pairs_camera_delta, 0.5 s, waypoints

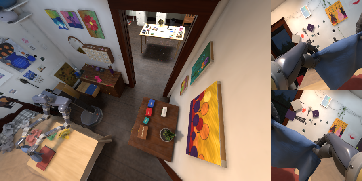R -1604 808 1281, 3 97 24, -27 24 -93, 1, tips 21 44 122, 16 61 126, 4 58 124, -12 53 121, -28 54 109. L -1424 852 1240, -36 87 33, 28 -24 93, 1, tips 20 -43 123, 29 -60 126, 5 -59 126, -13 -53 122, -27 -54 109. Base. Camera 1782, -8 -47 -88

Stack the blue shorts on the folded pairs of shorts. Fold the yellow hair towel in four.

R: position x=-48 y=+93 z=-78 rotation rx=-7.1 ry=-1.8 rz=+1.2 grip=-1 thumb thumb_x=-1 thumb_y=+28 thumb_z=-16 index index_x=+3 index_y=-25 index_z=-10 middle middle_x=+0 middle_y=-7 middle_z=-3 ring ring_x=+0 ring_y=+0 ring_z=+0 little little_x=+0 little_y=+0 little_z=+0 | L: position x=-49 y=+92 z=-78 rotation rx=-7.2 ry=-2.3 rz=+1.3 grip=-1 thumb thumb_x=+0 thumb_y=-30 thumb_z=-16 index index_x=-9 index_y=+22 index_z=-10 middle middle_x=+0 middle_y=+12 middle_z=-6 ring ring_x=+0 ring_y=+2 ring_z=-1 | base forward=+0 left=+0 turn_left=+0.0
